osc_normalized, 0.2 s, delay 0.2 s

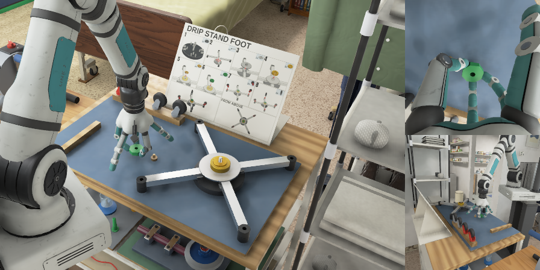R 422 256 45, 0 0 -100, -10 99 0, 36, tips 0 -26 146, 107 -35 134, 15 22 146, -15 22 146, -105 -34 136. Base. Camera -55 -645 908, 49 61 -62, 80 -60 5

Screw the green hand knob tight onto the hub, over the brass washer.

[0.176, -0.249, 0.237, 0.005, 0.008, 0.376, 0.73, 0.000, 0.038, -0.044, -0.021, 0.007, 0.012, -0.025, -0.031, -0.038, 0.019, -0.031, -0.037, 0.032, 0.011, 0.019, 0.000, 0.000, 0.000]
